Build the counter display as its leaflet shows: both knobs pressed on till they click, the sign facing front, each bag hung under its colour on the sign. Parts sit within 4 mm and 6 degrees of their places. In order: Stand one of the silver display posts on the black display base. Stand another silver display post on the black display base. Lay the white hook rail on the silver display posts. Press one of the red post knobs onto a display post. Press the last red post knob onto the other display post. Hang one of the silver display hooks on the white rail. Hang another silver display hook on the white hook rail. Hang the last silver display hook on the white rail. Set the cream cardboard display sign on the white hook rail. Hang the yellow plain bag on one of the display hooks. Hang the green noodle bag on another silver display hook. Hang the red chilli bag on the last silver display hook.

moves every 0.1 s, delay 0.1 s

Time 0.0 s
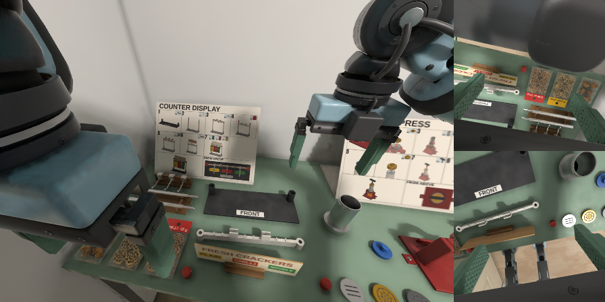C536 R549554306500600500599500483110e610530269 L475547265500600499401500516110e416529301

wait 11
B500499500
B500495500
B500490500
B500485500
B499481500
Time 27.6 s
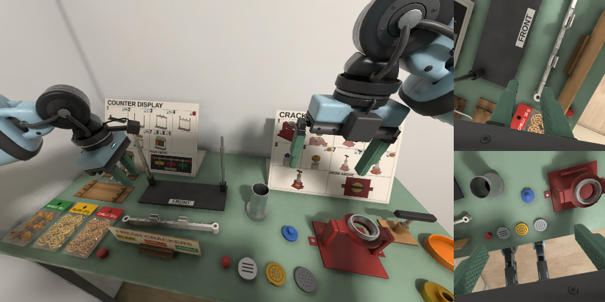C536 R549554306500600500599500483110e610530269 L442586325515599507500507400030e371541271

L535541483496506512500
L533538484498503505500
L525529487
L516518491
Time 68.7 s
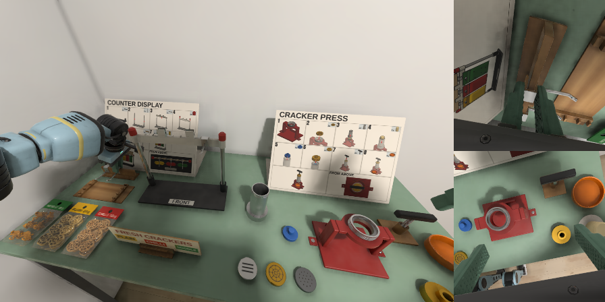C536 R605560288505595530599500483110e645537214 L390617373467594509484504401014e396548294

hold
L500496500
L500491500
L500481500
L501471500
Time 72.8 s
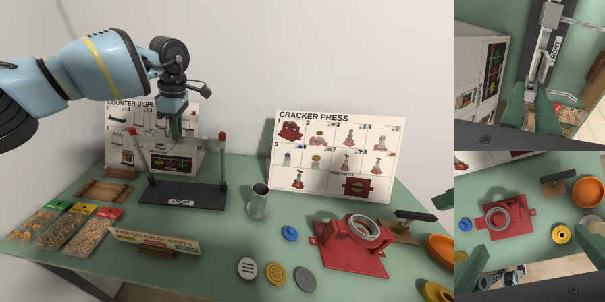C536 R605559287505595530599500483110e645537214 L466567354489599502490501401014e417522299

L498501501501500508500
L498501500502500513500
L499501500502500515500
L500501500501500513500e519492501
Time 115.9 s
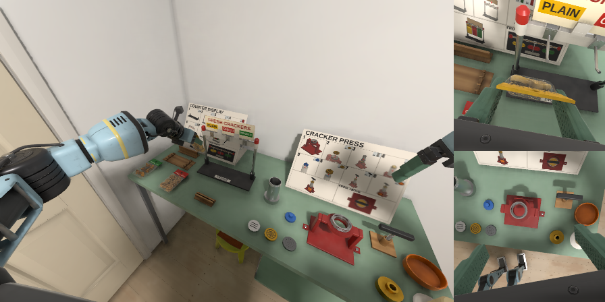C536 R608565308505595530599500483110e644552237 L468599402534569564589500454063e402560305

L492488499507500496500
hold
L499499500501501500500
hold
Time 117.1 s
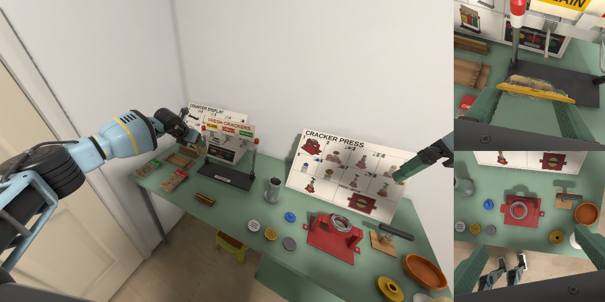C536 R608565308506595530599500483110e644552237 L472605403528580553589499454063e413560310

L512516509494500503500
L507512510
L506509510
L505507509502499499500
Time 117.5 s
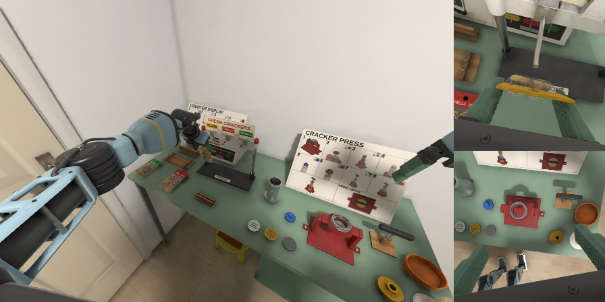C536 R608565308506595530599500483110e644552237 L478614408523587543589499454063e434561314

L505506509504499498500
L504505510506500498500
L504503511507500497500
L504501511508500496500
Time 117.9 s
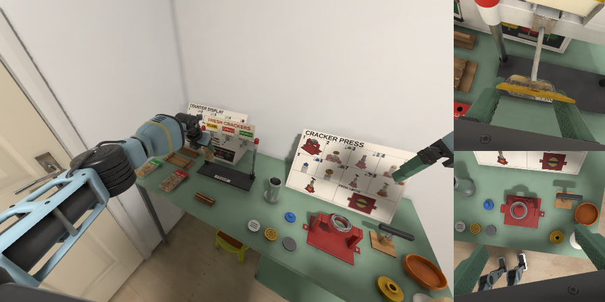C536 R608565308505595530599500483110e644552237 L480616411525584548589499454063e437563314

L505501510508500496500
L505501509507500496500
L504501508506500497500
L503501506505500498500
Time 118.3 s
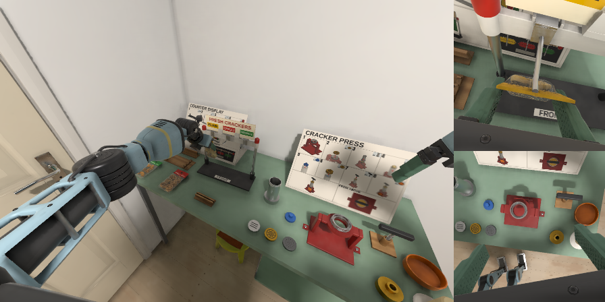C536 R608565308505595530599500483110e644552237 L482617416530577556589499454063e437566314

L502501504503500499500
hold
hold
hold
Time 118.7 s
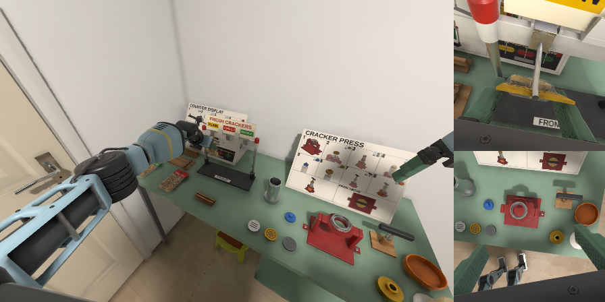C536 R608565308505595530599500483110e644552237 L483617418531574560589500454063e437567313

L498500497
L496500494
L493501489
L492501485501500500500
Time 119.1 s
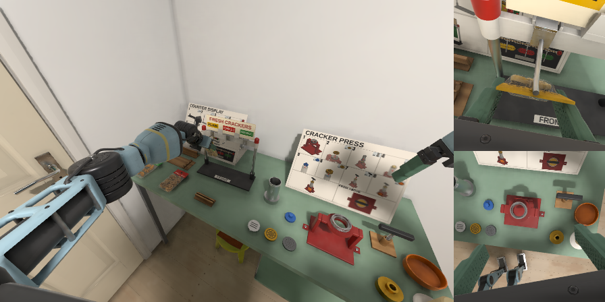C536 R608565308505595530599500483110e644552237 L482617416531574560589500454063e434567313

L491501482501501502500
L492501481501503504500
L497502481501508509500e481493496
L502504480502513514500e490491498
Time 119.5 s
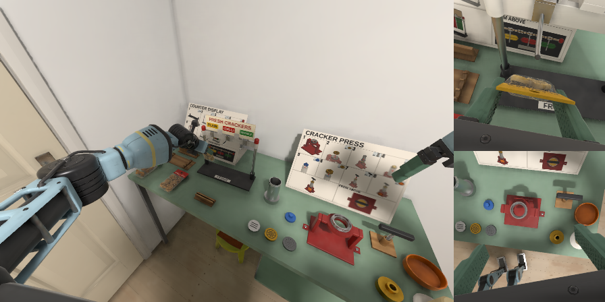C536 R608565308505595530599500483110e644552237 L478618408530574560587504451063e420567311

L506505480502516518500e496492500
L508506480502517521500e500492502
L511508479502518521500e504493503
L513504480501519520500
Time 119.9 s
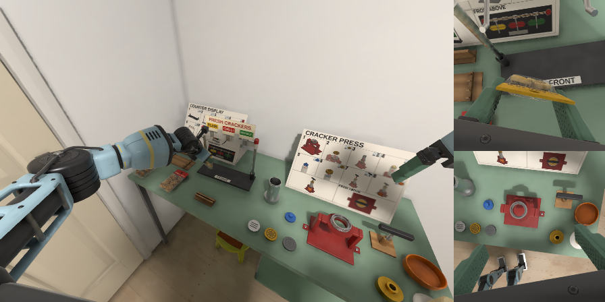C536 R608565308505595529599500483110e644552237 L481621398522580556568529432063e418563311

L514504481500520520500
L514508480500520520500
L515506481499520520500
L515506482498520519500
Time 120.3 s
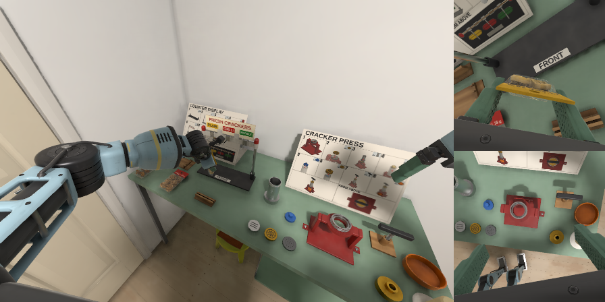C536 R608565309505595530599500483110e644552237 L487624390513584552532546417063e421560312

L516506482498520519500
L516506482498520519500
L516507482497521518500
L516507483496521517500
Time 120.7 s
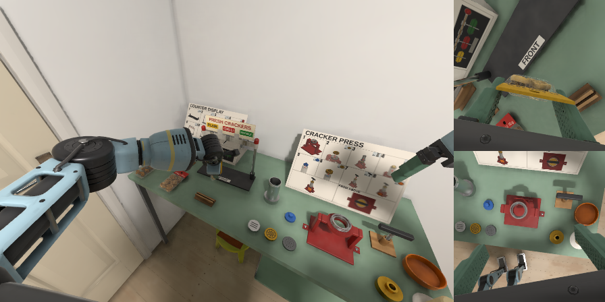C536 R608565309505595530599500483110e644552237 L494626382503588547491547412063e429558314

L515508484495521517500
L515509484494521517500
L515509485494521517500
L514510485494522516500
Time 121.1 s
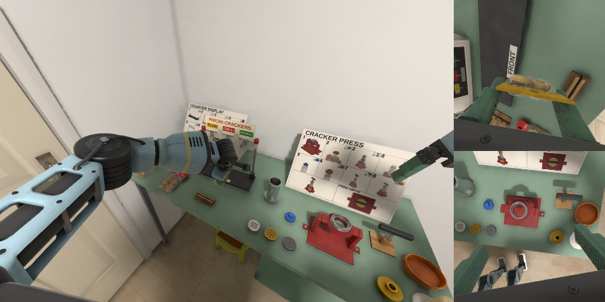C536 R608565308506595530599500483110e644552237 L501630375494591541452533419063e439557315

L512511486493522516500
L511512487492521515500
L510513489492519513500
L507515491494517511500
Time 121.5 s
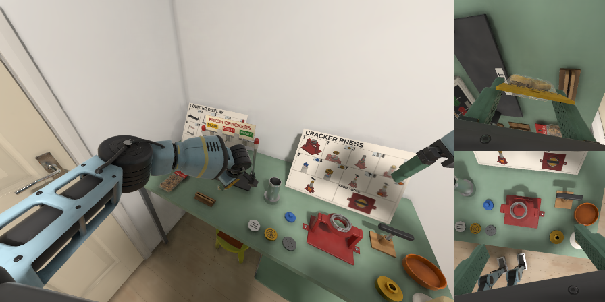C536 R608565309505595530599500483110e644552237 L506636368484593534420508440063e452559314

L505517492496511507500
L504517493498505503500
L505518492499502501500
L507517490
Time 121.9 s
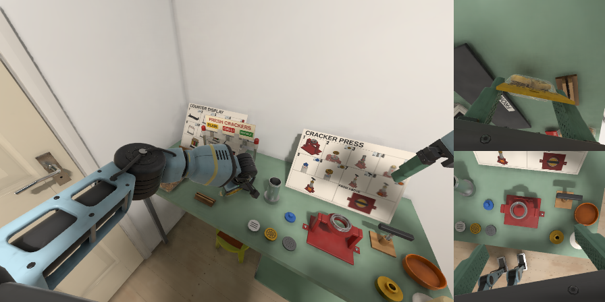C536 R608565309505595530599500483110e644552237 L508643365481593532414500449063e456562313

L507517489
L506518489500500500500
L506517490
L505516492
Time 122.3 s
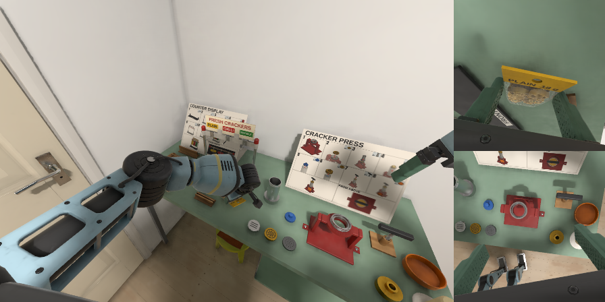C536 R608565309505595530599500483110e644552237 L511650361481593532414499449063e458566312

L503514494
L502513495
L502509497
L502505499
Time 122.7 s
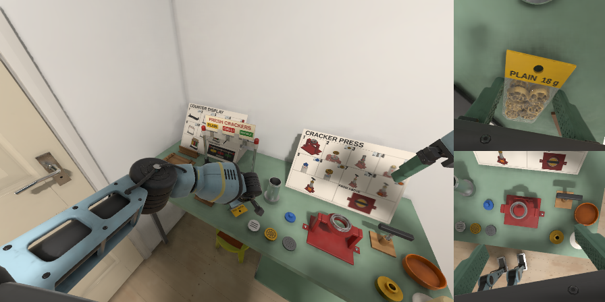C536 R608565309505595530599500483110e644552237 L512656358481593532414499449063e461570310

hold
L500502500
hold
hold
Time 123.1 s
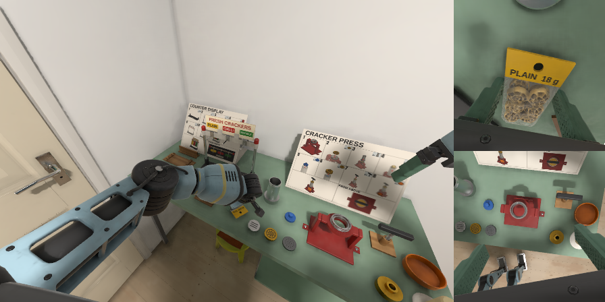C536 R608565309505595530599500483110e644552237 L513657358481593532414500449063e461571310

L500496500
L500492500
L498484502501498499500
L496478504502494496500
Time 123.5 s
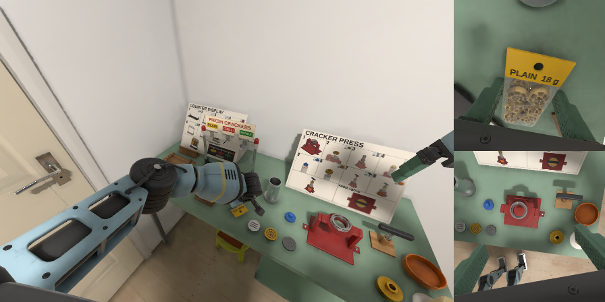C536 R608565308505595530599500483110e644552237 L513655358481593532414500449063e461570310

L492474508505488492500
L487474512508482488500
L482474515509477484500
L478474516509475481500
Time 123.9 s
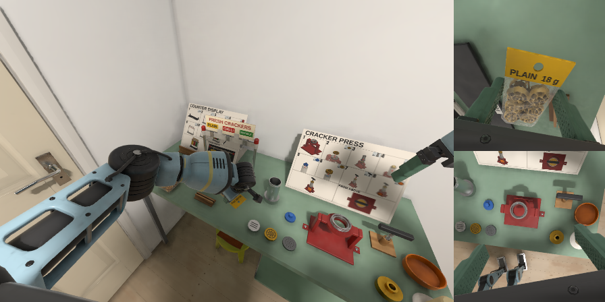C536 R608565309505595530599500483110e644552237 L507642363488592538432521429063e448562314

L476474515509474480500
L475474515508474480500e459488500
L473475516506475480500
L472476517506476479500
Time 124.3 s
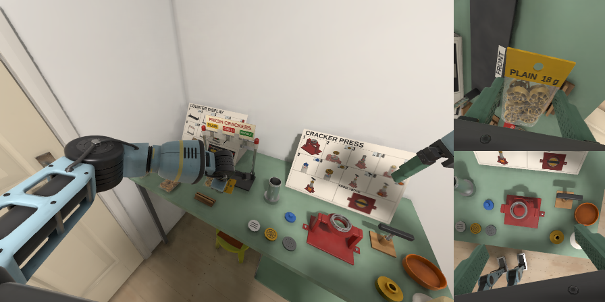C536 R608565308505595530599500483110e644552237 L498632369499589545469543415063e434558315

L473477518505476478500
L473479518504476477500
L475481519503476477500
L477482521502477477500
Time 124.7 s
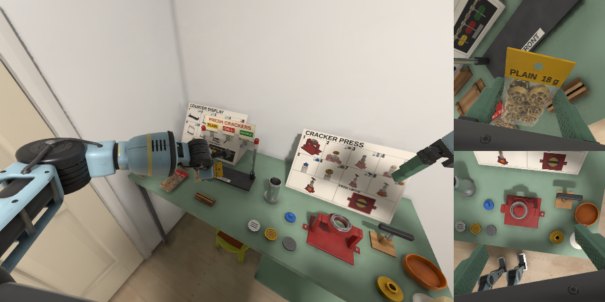C536 R608565308505595530599500483110e644552237 L486622376510584553517551416063e416557311

L480483524501478476500
L482486525501478475500
L485489527500478475500
L489491529499480475500e496507497
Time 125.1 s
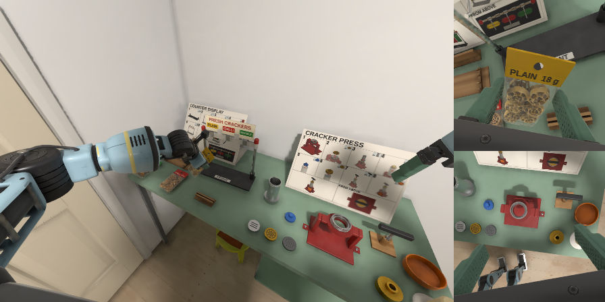C536 R608565308505595530599500483110e644552237 L477615387521578559562536430063e406560307

L494494531498481475500
L499497530498483477500
L501500523498487483500
L502500516499492489500
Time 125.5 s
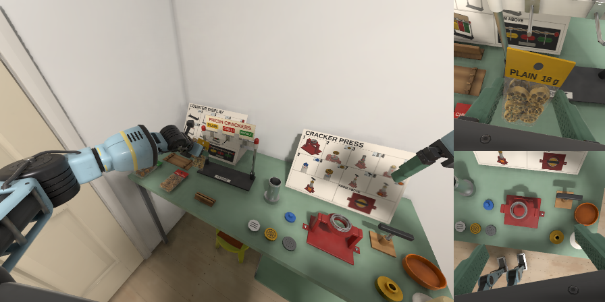C536 R608565309505595530599500483110e644552237 L475613400531571564587507450063e407564307

L501500508500496494500
hold
hold
hold
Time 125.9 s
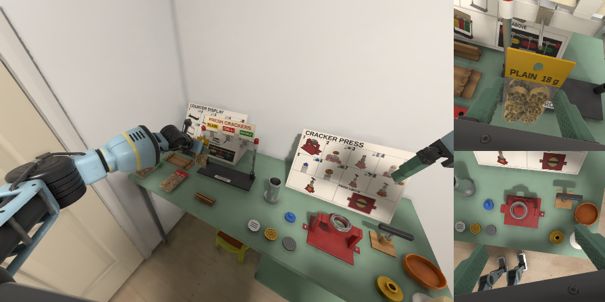C536 R608565309505595530599500483110e644552237 L476613404533568565589499455063e409566308

L502500502
L503501505
L505501509
L506501511
L506502511501500500500
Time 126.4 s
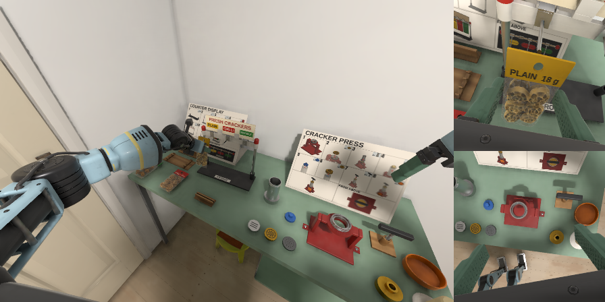C536 R608565309505595530599500483110e644552237 L477613406533569565589500455063e412566309

L505504510
L505506510503500499500
L505505510504500498500
L504505509505500498500
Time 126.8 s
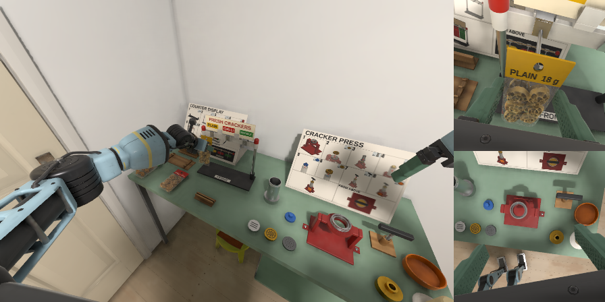C536 R608565309505595530599500483110e644552237 L479615411533567567589500455063e418568310

L504503510507500497500
L505502510508500496500
L505500510508500496500
L504501509507500497500
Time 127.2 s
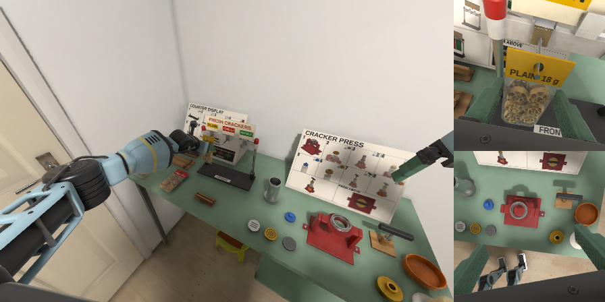C536 R608565309505595530599500483110e644552237 L482616415537558572589500455063e421571310

L503501507506500497500
L502501505505500498500
L501502503503500499500
hold
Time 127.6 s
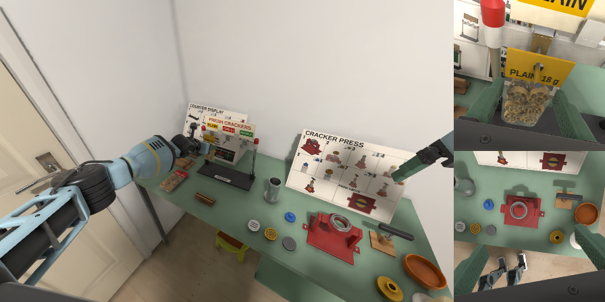C536 R608565309505595530599500483110e644552237 L483616418539550577589501455063e423574310

hold
hold
L500500500500500500527
hold
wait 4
